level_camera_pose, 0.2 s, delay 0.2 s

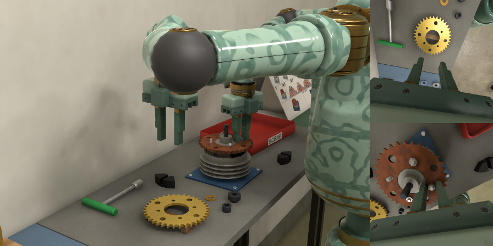R 155 449 1227, 0 100 0, 81 0 59, 21. L -30 351 953, 0 100 0, 83 1 -56, 34. Base. Camera 1402, 0 32 95, 100 0 0
R539612557500600500581500559021 L492588488500600500583501444034 B500500500

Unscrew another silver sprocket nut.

R539612557500600500587500550009
